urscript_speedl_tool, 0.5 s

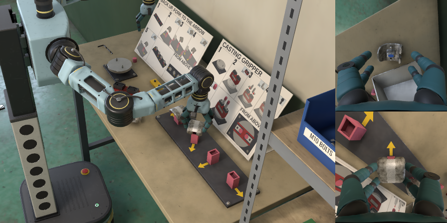R 139 1138 1259, -1 100 1, -96 -1 27, 51, tips 19 -34 130, 19 34 131, -19 33 131, -19 -32 131. L -64 1166 2020, 0 100 0, 100 0 9, 81, tips 19 49 131, 19 -49 131, -19 -49 131, -19 48 131. Base. Camera 2116, 2 65 76, 100 -3 0

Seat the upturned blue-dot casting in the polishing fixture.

speedl(in_tool([-0.001, 0.001, 0.000, 0.00, 0.00, 0.00]), a=5) # right
rq_move(172) # right
set_thumb([0.000, 0.000, 0.000]) # right
set_index([0.000, 0.000, 0.000]) # right
set_middle([0.000, 0.000, 0.000]) # right
set_ring([0.000, 0.000, 0.000]) # right
speedl(in_tool([0.000, 0.000, 0.004, 0.00, 0.00, 0.00]), a=5) # left
rq_move(69) # left
set_thumb([0.000, 0.000, 0.000]) # left
set_index([0.000, 0.000, 0.000]) # left
set_middle([0.000, 0.000, 0.000]) # left
set_ring([0.000, 0.000, 0.000]) # left
set_base([0.000, 0.000, 0.000])
